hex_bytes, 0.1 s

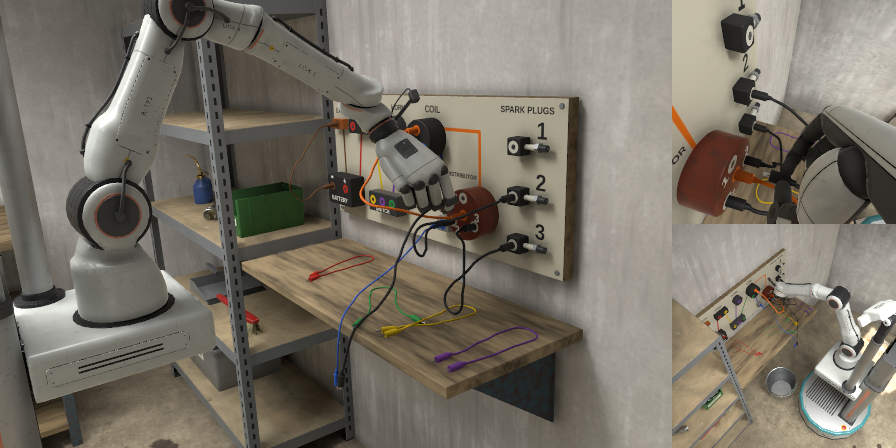R 198 325 1268, 28 90 32, 45 17 -88, 1, tips 24 50 154, 26 81 157, 9 65 89, -14 61 80, -31 59 72. Base. Camera 1315, -2 26 97, 100 7 0

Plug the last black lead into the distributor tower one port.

86B7FB82D8197A97AFFFF7FC80D7F48087E57EC800800800800800800800800800800800800
